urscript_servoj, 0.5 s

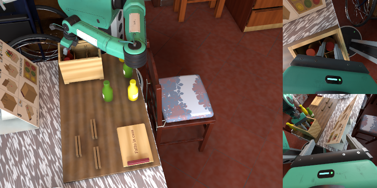R joints 26 64 20 125 -67 94 -13, 426 -343 378, 35 68 -64, 88 -48 -2, 110. L joints 92 25 -93 134 -96 70 20, 344 -26 162, 0 -32 -95, -100 -1 1, 30. Torso joints 566. Base. Camera 1305 710 1281, -58 -19 -79, -33 94 2
servoj([0.4482, 1.1189, 0.3419, 2.1825, -1.1608, 1.6349, -0.2252]) # right
rq_move(0) # right
servoj([1.6020, 0.4325, -1.6177, 2.3304, -1.6832, 1.2150, 0.3576]) # left
rq_move(186) # left
set_torso([0.566])
set_base([0.000, 0.000, 0.0000])

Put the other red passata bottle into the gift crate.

servoj([1.5960, 0.4315, -1.6225, 2.3284, -1.6910, 1.2132, 0.3568]) # left
rq_move(151) # left
set_base([0.000, 0.000, 0.0003])
